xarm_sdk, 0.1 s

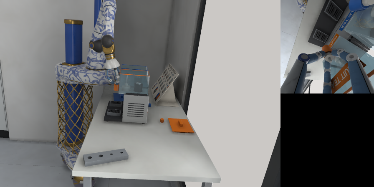R 349 -178 964, 19 14 -97, 85 48 23, 23, tips 0 -14 146, 18 12 147, -20 12 148. Base. Camera 1074 -1298 1349, -41 85 -32, 88 46 9
arm.set_servo_cartesian([348.7, -178.2, 963.9, 166.8, -1.5, 119.8])
arm.set_gripper_position(140)
arm.move_thumb(0.0, -14.4, 145.9)
arm.move_index(18.1, 11.9, 147.2)
arm.move_middle(-19.6, 12.0, 147.5)
base.move(0.0, 0.0, 0.0)

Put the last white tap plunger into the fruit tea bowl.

arm.set_servo_cartesian([348.5, -178.2, 963.9, 166.7, -1.5, 119.8])
arm.set_gripper_position(181)
arm.move_thumb(0.0, -21.4, 145.9)
arm.move_index(22.6, 13.8, 146.2)
arm.move_middle(-23.1, 14.1, 146.5)
base.move(-0.1, -0.2, 0.0)
